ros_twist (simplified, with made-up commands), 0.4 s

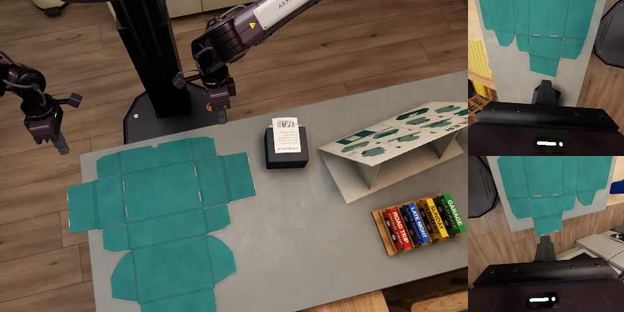R 366 -204 201, 42 1 -91, 90 8 42, 0. L 337 212 200, 42 5 -91, -91 -6 -42, 0. Base. Camera 741 189 1075, -32 4 -95, 13 99 0

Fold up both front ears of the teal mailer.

right_twist: {linear: {x: 0.000, y: 0.002, z: -0.106}, angular: {x: 0.00, y: 0.00, z: 0.00}}
right_gripper: {position: 0.000}
left_twist: {linear: {x: 0.002, y: 0.002, z: -0.106}, angular: {x: 0.00, y: 0.00, z: 0.00}}
left_gripper: {position: 0.000}
cmd_vel: {linear: {x: 0.000, y: 0.000}, angular: {z: 0.000}}
